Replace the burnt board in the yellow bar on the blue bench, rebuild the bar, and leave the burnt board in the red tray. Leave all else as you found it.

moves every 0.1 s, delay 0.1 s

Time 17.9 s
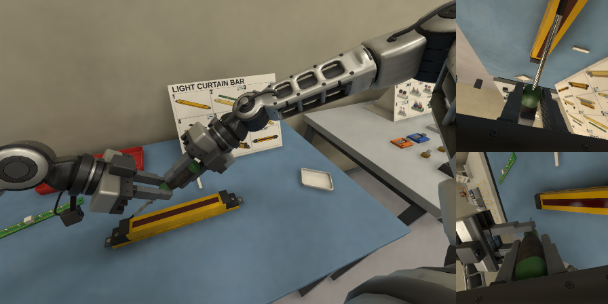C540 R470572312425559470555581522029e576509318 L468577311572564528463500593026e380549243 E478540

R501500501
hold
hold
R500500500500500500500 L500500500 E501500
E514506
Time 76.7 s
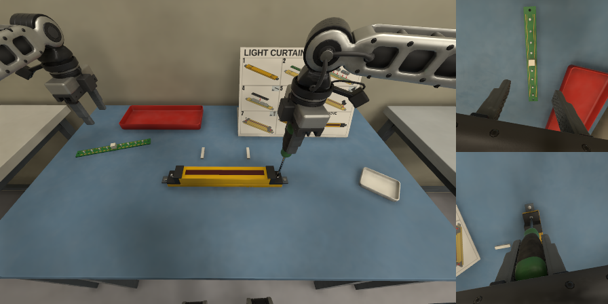C549 R537578323500600500523500403029e602522292 L400582362500600500502500600063e395531290 E498549

R501502500500442500500
R501502500500443500500
R501502500500443500500e501500499
R501502501500442500500
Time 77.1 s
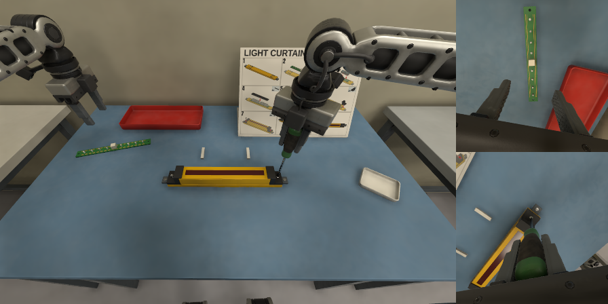C549 R537577323500600500593500464029e602522292 L400582362500600500502500600063e395531290 E498549

R501502501500446500500
R501502501500466500500
hold
hold
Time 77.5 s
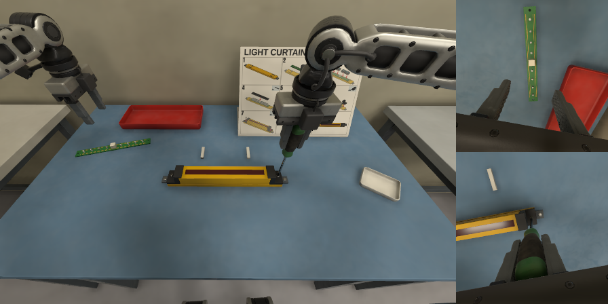C549 R537577323500600500600500504029e602523291 L400582362500600500502500600063e395531290 E498549

R500502500500500500500
hold
R500499500500502500500
R500497500500503500500
R500495500500503500500
R500496500500505500500
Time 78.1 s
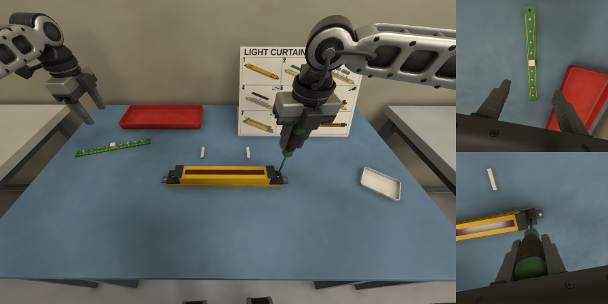C549 R537576323500600500600500502029e602522291 L400582362500600500502500600063e395531290 E498549

R500498500500524500500
R499499500500546500500
R499500500500555500500e500496500
R499500500500556500500
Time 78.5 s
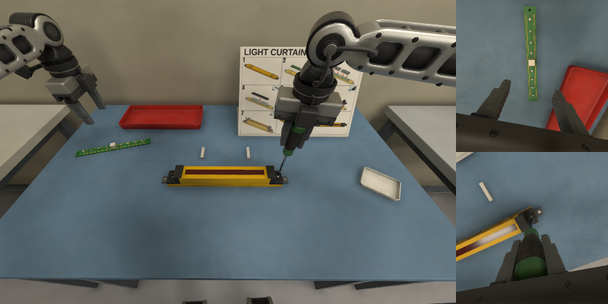C549 R537576323500600500590500457029e602522291 L400582362500600500502500600063e395531290 E498549

R499500500501557500500
R499500500501557500500
R499500500500557500500e499496500
R499499501500557500500
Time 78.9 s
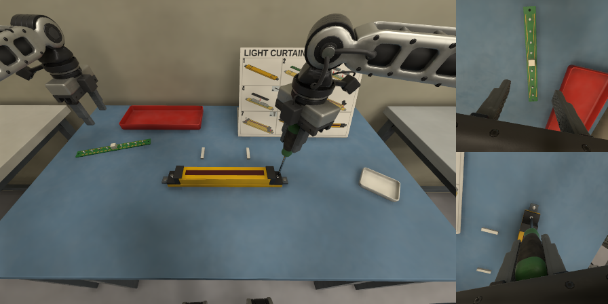C549 R537576323500600500527500404029e602521292 L400582362500600500502500600063e395531290 E498549

R500499501500557500500
R500500501500557500500
R500500501500558500500e499495500
R500500501500557500500
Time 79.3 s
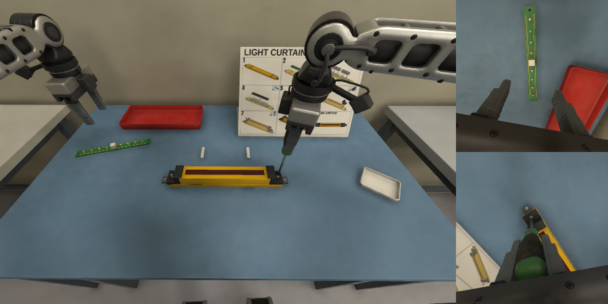C549 R537576324500600500435500424029e601520292 L400582362500600500502500600063e395531290 E498549

R500499501501557500500
R500500500500557499500
R500500500500557500500
R501500501500557500500e500495499
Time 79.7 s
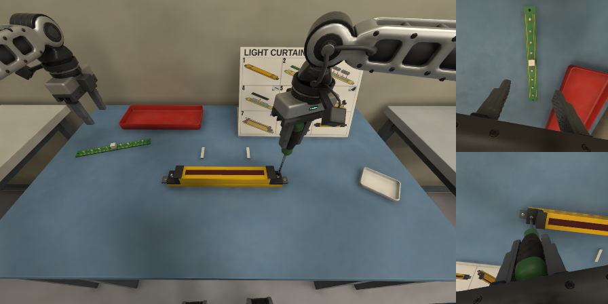C549 R537576324500600500400500499029e601519292 L400582362500600500502500600063e395531290 E498549

R501499501500557500500
R501499500500557500500
R501500500500558500500
R501500500500558500500
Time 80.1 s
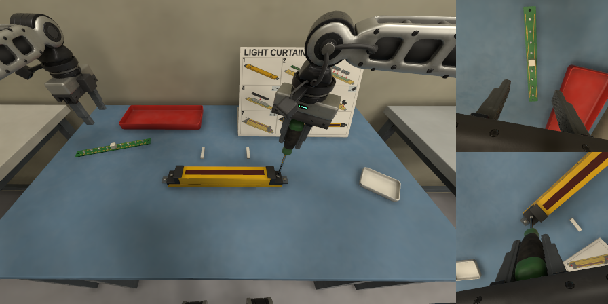C549 R537576324500600500426500568029e601517291 L400582362500600500502500600063e395531290 E498549

R501500500500557499500e499495500
R500500499500553499500
R500500499500533500500
R500500500500512500500
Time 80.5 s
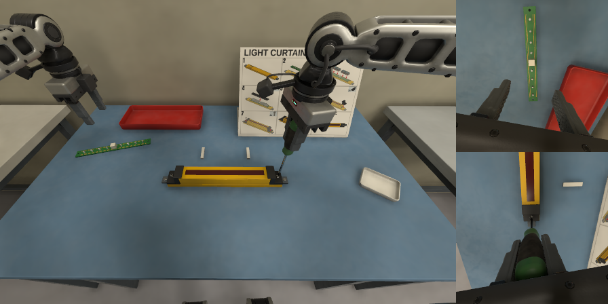C549 R537576324500600500499500600029e601516291 L400582362500600500502500600063e395531290 E498549

hold
hold
R500502500
R500504499
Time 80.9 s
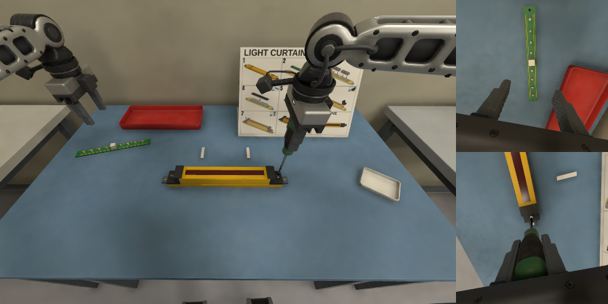C549 R537576324500600500501500600029e601516291 L400582362500600500502500600063e395531290 E498549

R500504499500500501500
R500503500500496501500
R500501500500476500500
R499501500500454500500
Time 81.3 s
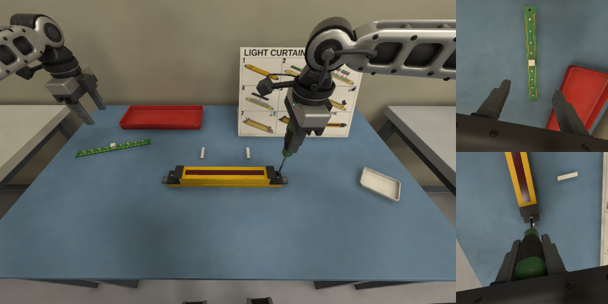C549 R537577324500600500486500599029e601517291 L400582362500600500502500600063e395531290 E498549

R499501500499444500500e499501501
R499501500499443500500
R499501500499443500500
R499501499499442500500
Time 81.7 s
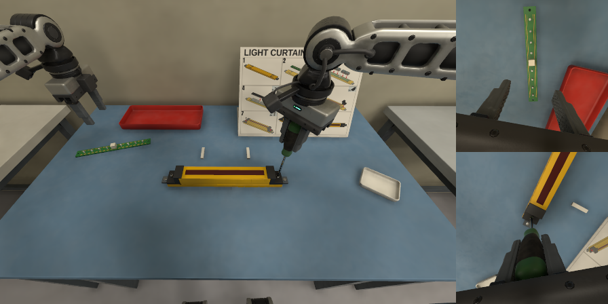C549 R537577324500600500423500564029e601518292 L400582362500600500502500600063e395531290 E498549

R500501499499442501500
R500501499499443500500e501502500
R500501499500443500500
R500501499500442500500
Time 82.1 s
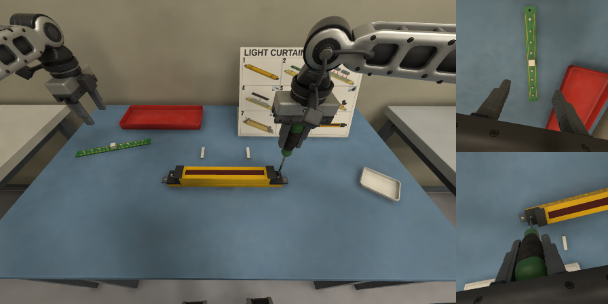C549 R537577324500600500401500483029e601520292 L400582362500600500502500600063e395531290 E498549

R500501499499442500500e500500500
R500501499499442500500
R500501499500443500500
R501501499500443500500
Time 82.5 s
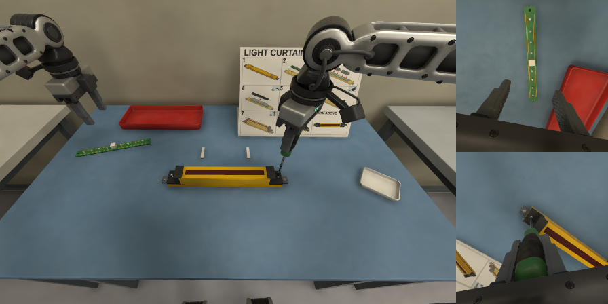C549 R536577324500600500450500413029e601520292 L400582362500600500502500600063e395531290 E498549

R501501499500442500500
R501501499500442500500e500502500
R501501500500443500500
R501501500500443500500
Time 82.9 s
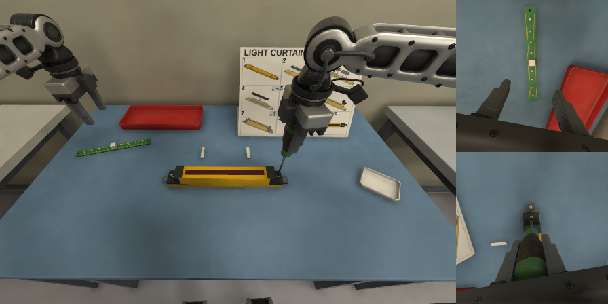C549 R537577323500600500543500410029e602522291 L400582362500600500502500600063e395531290 E498549

R501501500500442500500
R501501500500442500500e501499499
R501501501500443500500
R501500501500447500500
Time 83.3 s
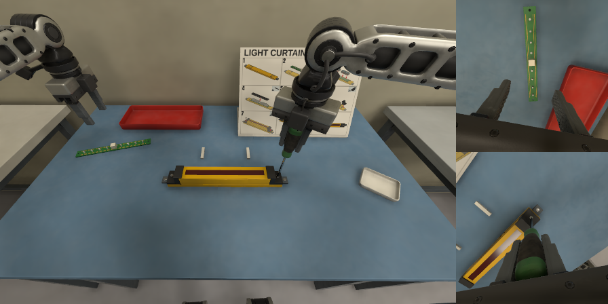C549 R537577323500600500594500465029e602522291 L400582362500600500502500600063e395531290 E498549

R501498501500468500500
R500496500500491500500
R500495500
R500496500500505500500
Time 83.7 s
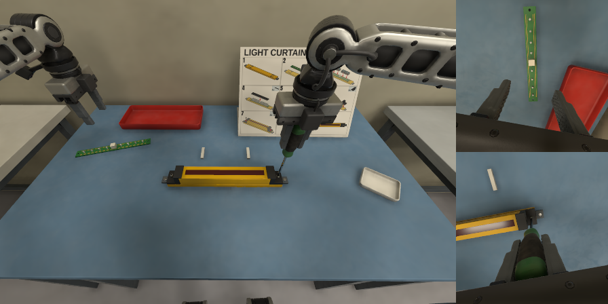C549 R537576323500600500600500502029e602522291 L400582362500600500502500600063e395531290 E498549

R500498500500524500500
R499499500500545500500
R499500500500555500500e500497500
R499500500500557500500
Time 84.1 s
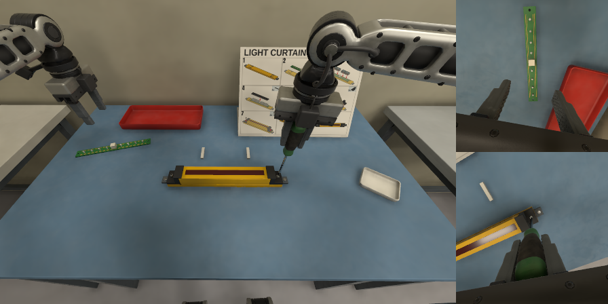C549 R537575323500600500591500458029e602521291 L400582362500600500502500600063e395531290 E498549

R499500500500557500500
R499500500500557500500e499496500
R499500501500557500500
R499499501501557500500
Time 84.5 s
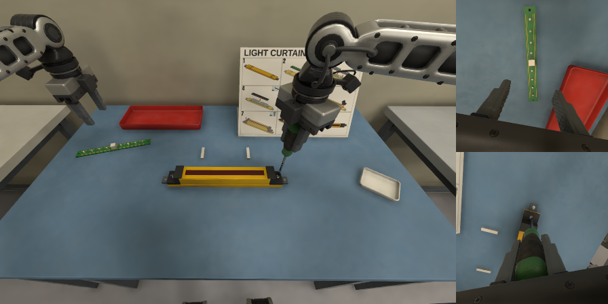C549 R537575323500600500527500404029e601520291 L400582362500600500502500600063e395531290 E498549

R499499500500557500500
R500500500500557500500e499495500
R500500501500557500500
R500500501500557500500
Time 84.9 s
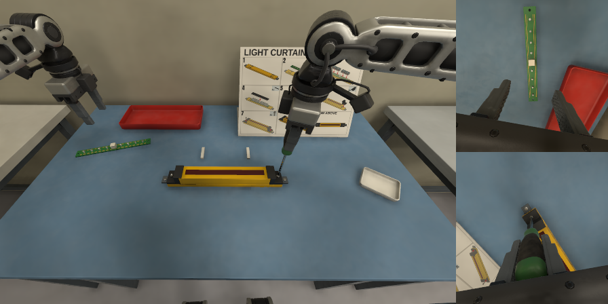C549 R537576324500600500436500423029e601519291 L400582362500600500502500600063e395531290 E498549

R500500501500557500500
R500499501500557499500
R501499501500558499500e499495500
R501500500500558500500
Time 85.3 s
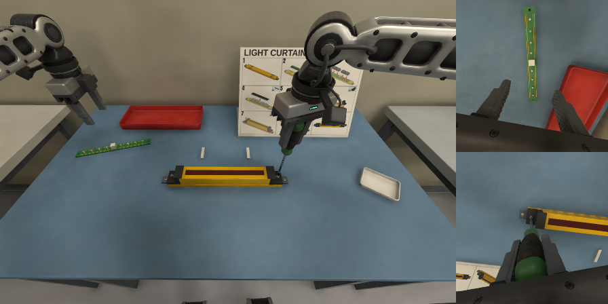C549 R537575324500600500401500488029e601518292 L400582362500600500502500600063e395531290 E498549

R501500500500557500500
R501500500500557500500
R501500500500557500500e499494499
R501500500500557500500
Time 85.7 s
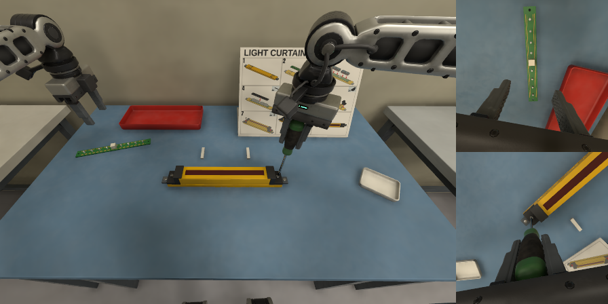C549 R537576324500600500427500568029e601516291 L400582362500600500502500600063e395531290 E498549

R500499500500557499500
R500499499500553500500
R500500499500533500500
R501500500500512500500
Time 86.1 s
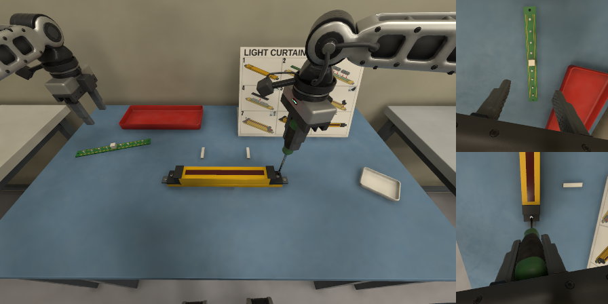C549 R537575324500600500496500600029e601515291 L400582362500600500502500600063e395531290 E498549

hold
hold
R500503500500500500500
R500505500
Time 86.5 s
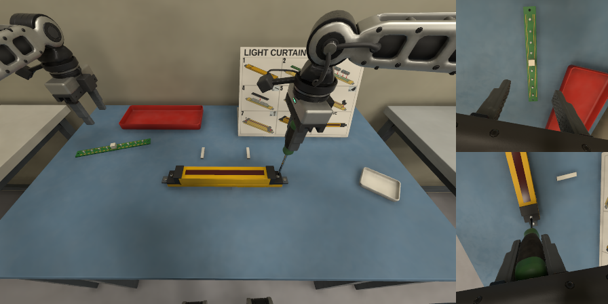C549 R537576324500600500501500600029e601515291 L400582362500600500502500600063e395531290 E498549

R500505500
R500503500500496500500
R499501500500476500500
R499501500500455500500e499501501
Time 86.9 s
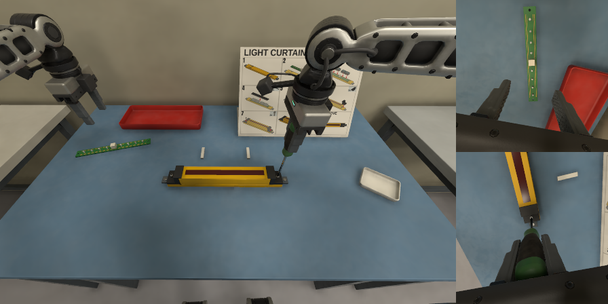C549 R537577324500600500486500599029e601516291 L400582362500600500502500600063e395531290 E498549

R499501500500444500500
R499501500500442500500
R499501500499443500500
R499501500499443500500e501501500
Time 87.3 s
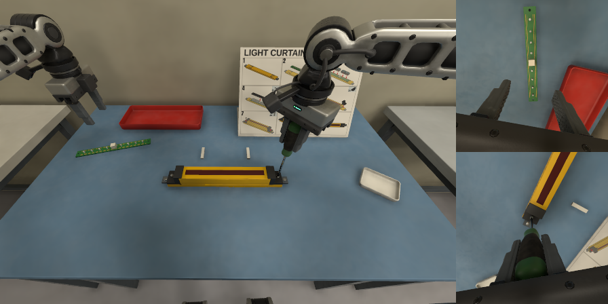C549 R537577324500600500423500564029e601518292 L400582362500600500502500600063e395531290 E498549

R500501499500442500500
R500501499500442500500
R500501499499443500500
R500501499499443500500
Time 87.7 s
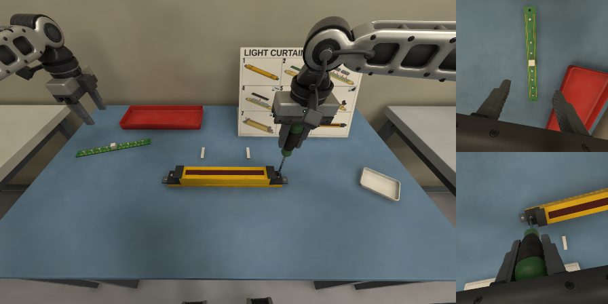C549 R537577324500600500402500482029e601519292 L400582362500600500502500600063e395531290 E498549

R500501499499442500500e500500500
R500501499500442500500
R501501499500442500500
R501501499500443500500
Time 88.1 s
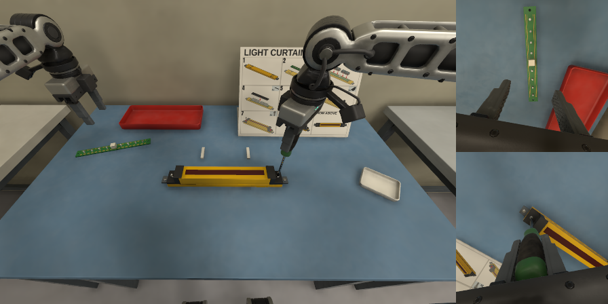C549 R536577323500600500460500409029e601519292 L400582362500600500502500600063e395531290 E498549

R501501499500443500500
R501501499500442500500e500501500
R501501500500442500500
R501501500500443500500
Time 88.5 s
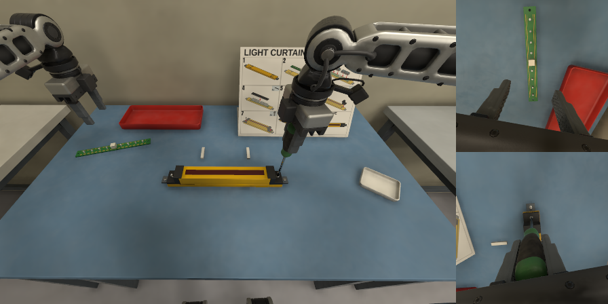C549 R537577323500600500544500410029e602521291 L400582362500600500502500600063e395531290 E498549

R501501500500443500500
R501501500500442500500
R501501501500442500500e500501500
R501500501500447500500
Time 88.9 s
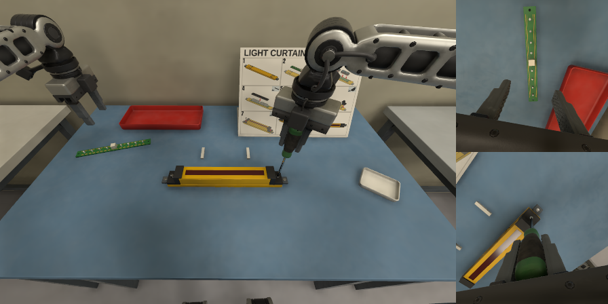C549 R537577323500600500594500465029e602522291 L400582362500600500502500600063e395531290 E498549

R500498501500469500500
R500496500
R500495500500500500500
R500496500500505500500
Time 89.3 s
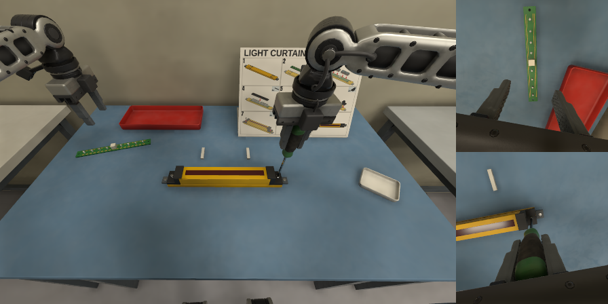C549 R537576323500600500600500502029e602522291 L400583362500600500502500600063e395531290 E498549

R500498500500524500500
R499499500500545500500
R499500500500555500500e499495500
R499500500500557500500
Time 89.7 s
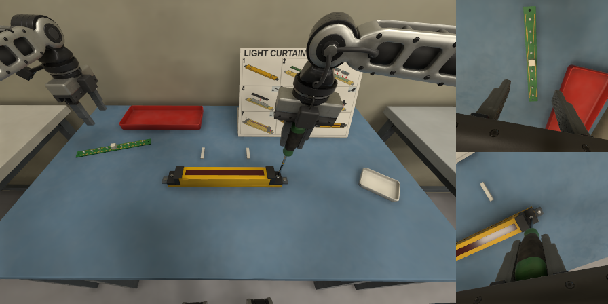C549 R537576323500600500585500448029e602521291 L400582362500600500502500600063e395531290 E498549

R499499500500557500500
R499499500500557500500
R499500500500557500500e499496500
R500500500500557500500
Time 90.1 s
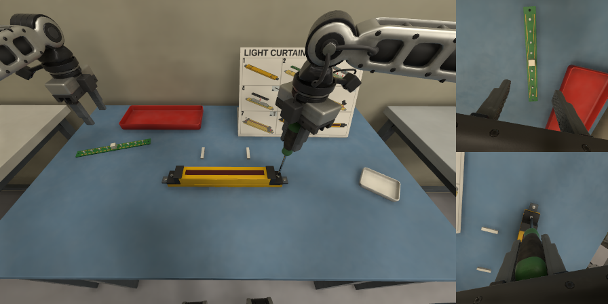C549 R537575323500600500527500404029e601519291 L400582362500600500502500600063e395531290 E498549

R500500501500557500500
R500500501500557500500
R499500501500557499500e498495501
R500499501500557499500
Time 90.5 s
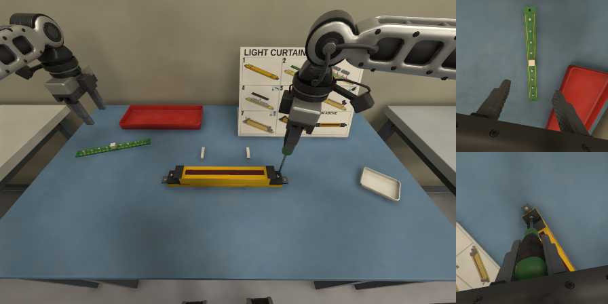C549 R536575323500600499436500423029e601518291 L400582362500600500502500600063e395531290 E498549

R500499501501558500500
R501500501501558500500
R501500500500557500500e498495500
R500500500500557500500
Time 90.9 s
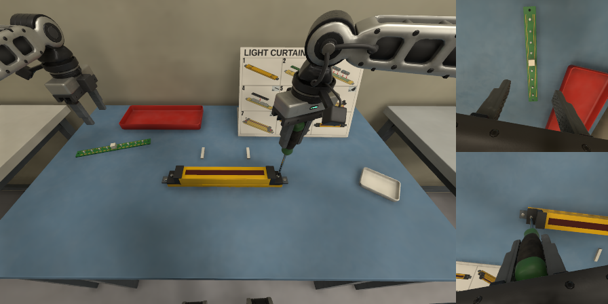C549 R537575324500600500400500499029e601517291 L400582362500600500502500600063e395531290 E498549

R500500500500557500500
R501500500500557500500
R501499500500557500500e500495499
R501499500500557500500
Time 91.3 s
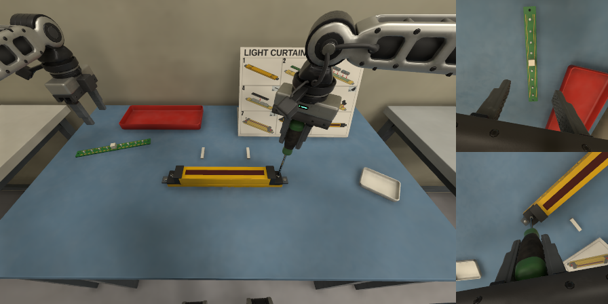C549 R537575324500600500426500568029e601515291 L400582362500600500502500600063e395531290 E498549

R501500500500557500500
R501500500500553500500
R500500499500533500500
R500500499499512500500
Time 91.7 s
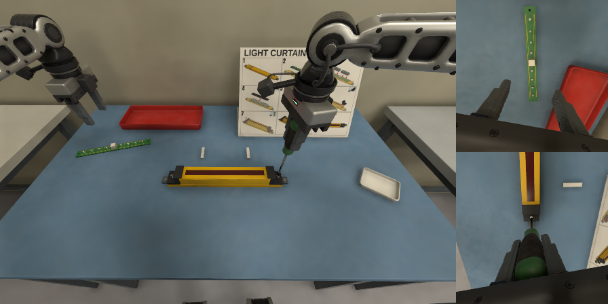C549 R537576324500600500499500600029e601515290 L400582362500600500502500600063e395531290 E498549

hold
R500500500500500500500
hold
hold
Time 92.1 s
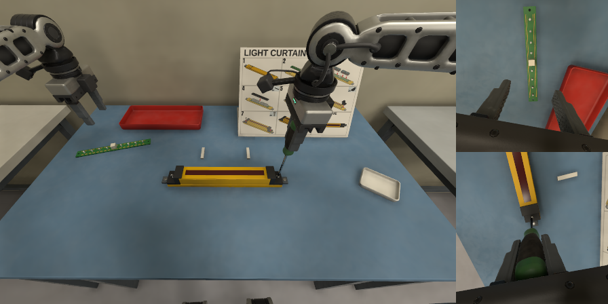C549 R537576324500600500501500600029e601515291 L400582362500600500502500600063e395531290 E498549

R500502501
R500504501e499498500
R500504500
R500502500501497500500
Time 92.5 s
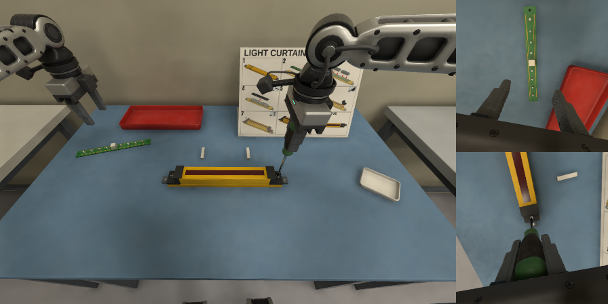C549 R537577324500600500501500600029e601514290 L400582362500600500502500600063e395531290 E498549

R499502500500477500500
R499501501500454500500
R499501501500444500500
R499501500500443501500
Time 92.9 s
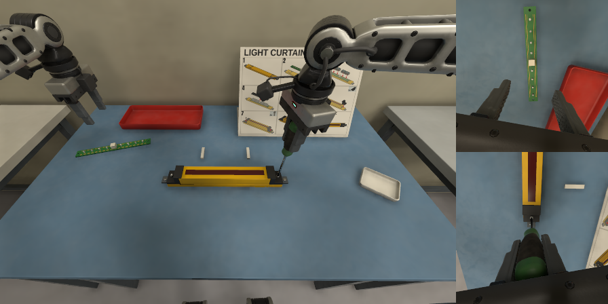C549 R537577324500600500447500585029e601516291 L400582362500600500502500600063e395531290 E498549

R499501500500443501500e501503500
R499501500500442500500
R499501500500442500500
R500501500500442501500e500502500
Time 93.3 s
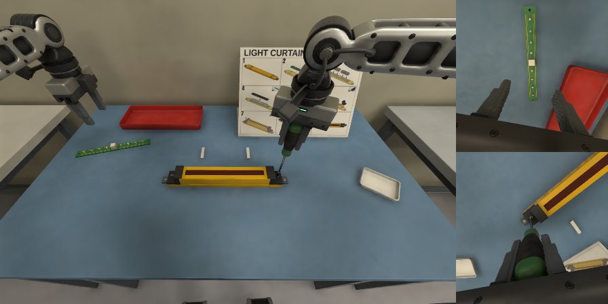C549 R537577324500600500403500525029e601517292 L400582362500600500502500600063e395531290 E498549

R500501499500443501500
R500501499500443500500
R499501499500442500500
R500501499499442500500
